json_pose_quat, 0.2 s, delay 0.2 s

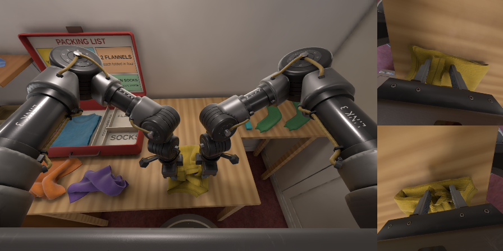R 361 -62 34, 0 7 -100, -100 -3 0, 47. L 355 60 33, 0 -7 -100, 100 4 0, 47. Base. Head 0 52. Camera 126 1 625, 62 0 -79, 0 -100 0
{"right": {"position": [0.361, -0.062, 0.034], "rotation": [0.026, -0.718, 0.695, 0.026], "gripper": 0.047}, "left": {"position": [0.355, 0.060, 0.033], "rotation": [0.025, 0.693, 0.720, -0.026], "gripper": 0.047}, "base": [0.000, 0.000, 0.000], "head": [0.002, 0.906]}

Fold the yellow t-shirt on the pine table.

{"right": {"position": [0.347, -0.063, 0.033], "gripper": 0.043}, "left": {"position": [0.341, 0.058, 0.032], "rotation": [0.026, 0.693, 0.721, -0.024], "gripper": 0.042}}
